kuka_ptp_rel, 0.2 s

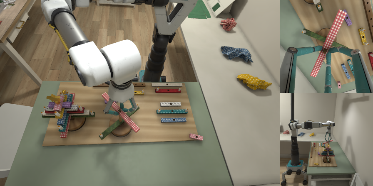R joints 113 50 -108 82 -79 89 86, 591 -283 205, 1 -2 -100, -56 83 -3, 12, tips 0 -19 198, 7 8 196, 0 9 196. Torso joints 328. Base. Camera 823 -270 740, -51 11 -85, 6 99 9

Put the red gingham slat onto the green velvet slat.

PTP_REL {A1 -2.54, A2 0.26, A3 -0.59, A4 0.80, A5 -1.33, A6 -2.87, A7 0.59}
GRIP(35.7)
